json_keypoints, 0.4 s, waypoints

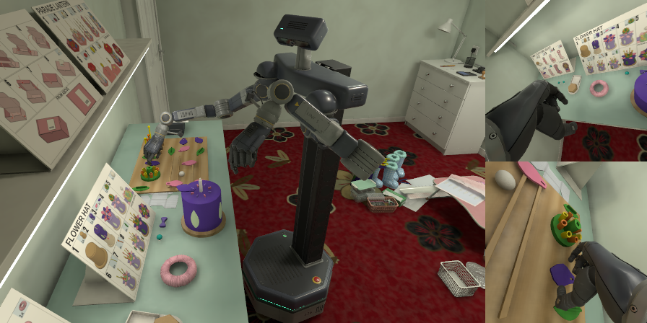R 629 -408 843, 21 -18 -96, 64 77 0, 34, tips 15 13 111, 15 81 112, 6 43 74, -10 40 66, -22 39 60. L 433 359 1220, 0 0 -100, -96 -26 0, 26, tips 15 -18 125, 15 -75 126, 6 -44 74, -10 -40 66, -22 -39 60. Base. Camera 736 1095 1730, -32 -79 -53, -93 38 0
{"right": {"points": [604.0, -387.2, 958.0, 611.7, -429.4, 842.6, 646.4, -387.5, 842.5], "thumb": [14.8, 12.9, 111.1], "index": [15.1, 81.0, 111.7], "middle": [6.2, 43.4, 73.8], "ring": [-9.9, 40.1, 66.3], "little": [-21.6, 39.4, 59.7]}, "left": {"points": [432.6, 359.4, 1340.2, 410.5, 353.1, 1220.2, 454.9, 365.2, 1220.2], "thumb": [14.7, -18.4, 124.6], "index": [14.8, -75.2, 125.5], "middle": [6.4, -43.8, 74.4], "ring": [-9.6, -39.9, 65.9], "little": [-21.7, -39.0, 59.6]}, "base": [0.0, 0.0, 0.000]}

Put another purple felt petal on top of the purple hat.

{"right": {"points": [608.0, -389.3, 941.2, 616.4, -431.0, 825.9, 650.2, -390.3, 825.8], "thumb": [15.3, 15.2, 108.9], "index": [15.7, 78.3, 109.9], "middle": [6.2, 43.7, 73.4], "ring": [-10.0, 40.3, 65.7], "little": [-21.4, 39.4, 59.8]}, "left": {"points": [431.9, 360.1, 1340.3, 409.6, 353.7, 1220.3, 454.4, 365.9, 1220.3], "thumb": [14.8, -18.0, 124.5], "index": [14.7, -75.1, 125.5], "middle": [6.4, -43.8, 73.8], "ring": [-9.6, -39.9, 65.6], "little": [-21.5, -39.0, 59.7]}}
